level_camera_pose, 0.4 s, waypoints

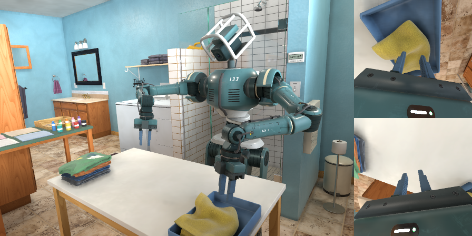R -179 354 1148, -10 98 -14, 99 11 2, 28. L 143 425 747, -15 99 -8, 39 -2 -92, 37. Base. Camera 1382, -1 20 98, 100 5 0
R455588537490598486599511502028 L536606437485599492539498408037 B500500500

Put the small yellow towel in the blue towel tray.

L540609437482598495569508428041
